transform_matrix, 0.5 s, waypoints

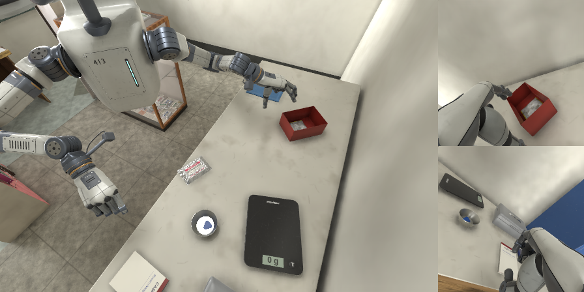R 501 -52 983, 34 10 -94, 79 51 34, 19, tips 17 23 106, 17 71 108, 6 44 74, -10 40 66, -21 39 60. L 250 556 999, 16 29 -94, -26 -91 -32, 96, tips 15 9 124, 24 -102 125, 6 -103 125, -10 -40 66, -22 -39 60. Camera 762 184 1533, -57 13 -81, 27 96 -4
right matrix: -0.508 0.792 0.339 0.501 0.856 0.506 0.102 -0.052 -0.091 0.342 -0.935 0.983; gripper: 0.019; thumb: 0.017 0.023 0.106; index: 0.017 0.071 0.108; middle: 0.006 0.044 0.074; ring: -0.010 0.040 0.066; little: -0.021 0.039 0.060
left matrix: 0.952 -0.264 0.155 0.250 -0.299 -0.909 0.290 0.556 0.065 -0.322 -0.944 0.999; gripper: 0.096; thumb: 0.015 0.009 0.124; index: 0.024 -0.102 0.125; middle: 0.006 -0.103 0.125; ring: -0.010 -0.040 0.066; little: -0.022 -0.039 0.060

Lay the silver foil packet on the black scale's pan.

right matrix: -0.508 0.792 0.339 0.500 0.857 0.506 0.102 -0.053 -0.091 0.342 -0.935 0.983; ring: -0.010 0.041 0.065
left matrix: 0.816 -0.525 0.240 0.370 -0.541 -0.841 0.001 0.410 0.201 -0.131 -0.971 0.958; little: -0.021 -0.039 0.060
